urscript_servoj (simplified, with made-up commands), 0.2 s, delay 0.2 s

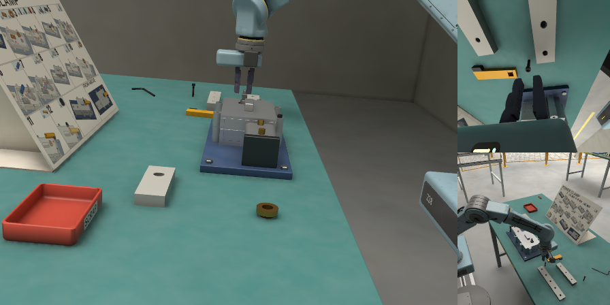R joints 47 47 23 79 -38 67 -134, 557 -343 74, 0 0 -100, -100 -9 0, 17. Torso joints 506. Base. Camera 571 902 317, 1 -95 -31, -100 -4 8
servoj([0.8267, 0.8169, 0.3928, 1.3869, -0.6623, 1.1751, -2.3403])
rq_move(194)
set_torso([0.506])
set_base([0.000, 0.000, 0.0000])

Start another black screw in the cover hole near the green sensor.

servoj([0.8348, 0.8429, 0.4062, 1.3749, -0.6807, 1.1664, -2.4180])
set_base([0.000, 0.000, -0.0004])
